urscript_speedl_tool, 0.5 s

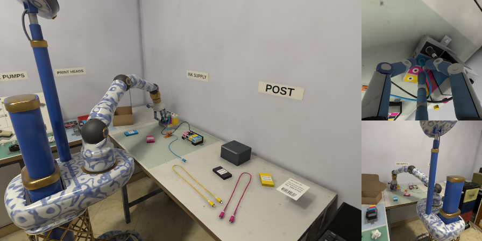R -138 544 1449, 20 97 16, 77 -26 58, 22, tips 0 -21 147, 14 9 144, -18 10 146. Base. Camera 602, 0 36 93, 100 0 0

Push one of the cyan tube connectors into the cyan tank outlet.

speedl(in_tool([-0.001, -0.035, -0.047, 0.00, 0.00, 0.00]), a=5)
rq_move(217)
set_thumb([0.000, 0.000, 0.000])
set_index([0.000, 0.000, 0.000])
set_middle([0.000, 0.000, 0.000])
set_base([0.000, 0.000, 0.000])
